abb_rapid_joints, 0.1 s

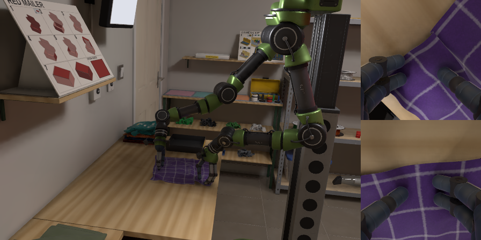R joints -21 35 39 42 -68 90, 597 55 17, 0 0 -100, 11 -99 0, 28, tips 0 -23 145, 12 21 146, -12 22 146. L joints -13 -27 111 16 -43 138, 364 159 20, 17 14 -98, 73 -69 3, 36, tips 0 28 146, 12 -27 147, -12 -23 146. Torso joints 698. Base. Camera 247 1551 678, 16 -95 -27, -98 -18 4
T_ROB_R: MoveAbsJ [-21.3,34.6,39.2,42.3,-68.1,90.3], vmax, fine, tool0;
T_ROB_R: g_MoveTo 27.5;
T_ROB_R: Set_thumb [0.0,-23.1,145.4];
T_ROB_R: Set_index [11.5,21.4,146.4];
T_ROB_R: Set_middle [-11.5,21.7,146.3];
T_ROB_L: MoveAbsJ [-13.1,-27.2,111.2,16.0,-43.2,137.6], vmax, fine, tool0;
T_ROB_L: g_MoveTo 35.6;
T_ROB_L: Set_thumb [0.0,27.7,145.5];
T_ROB_L: Set_index [11.5,-26.6,146.7];
T_ROB_L: Set_middle [-11.5,-23.5,145.8];
Set_torso [697.9];
Set_base [0.0,0.0,0.0];

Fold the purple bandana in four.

T_ROB_R: MoveAbsJ [-21.3,34.7,38.7,42.4,-68.0,90.0], vmax, fine, tool0;
T_ROB_R: g_MoveTo 28.6;
T_ROB_R: Set_thumb [0.0,-23.2,146.2];
T_ROB_R: Set_index [11.5,22.1,146.8];
T_ROB_R: Set_middle [-11.5,22.7,147.3];
T_ROB_L: MoveAbsJ [-12.6,-28.9,111.8,16.9,-42.2,136.4], vmax, fine, tool0;
T_ROB_L: g_MoveTo 37.1;
T_ROB_L: Set_thumb [0.0,28.2,145.7];
T_ROB_L: Set_index [11.5,-27.0,146.6];
T_ROB_L: Set_middle [-11.5,-26.3,146.4];
